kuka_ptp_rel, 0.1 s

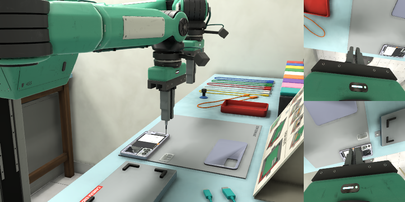R joints 93 27 -92 105 -88 88 -96, 540 -58 93, 0 0 -100, -11 -99 0, 8. L joints 99 47 -94 114 96 -90 66, 521 198 131, -1 0 -100, -1 -100 0, 8. Torso joints 541. Base. Camera 807 -786 337, -38 89 -26, 92 39 0

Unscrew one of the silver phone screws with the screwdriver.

R: PTP_REL {A1 -0.30, A2 -0.02, A3 -0.13, A4 -0.03, A5 -0.31, A6 -0.14, A7 11.90}
R: GRIP(0.0)
L: GRIP(9.2)
